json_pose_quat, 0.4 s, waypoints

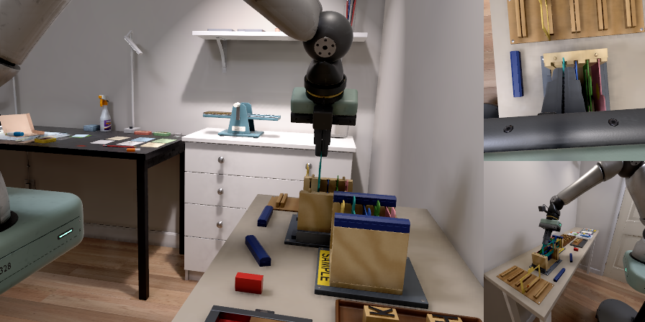R 559 310 158, 1 50 -87, 100 -1 0, 0. Base. Camera 571 -494 286, -20 96 -19, 98 21 3
{"arm": {"position": [0.559, 0.310, 0.158], "rotation": [0.181, -0.685, -0.681, -0.185], "gripper": 0.000}, "base": [0.000, 0.000, 0.000]}

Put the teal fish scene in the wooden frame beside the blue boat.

{"arm": {"position": [0.559, 0.310, 0.113]}}
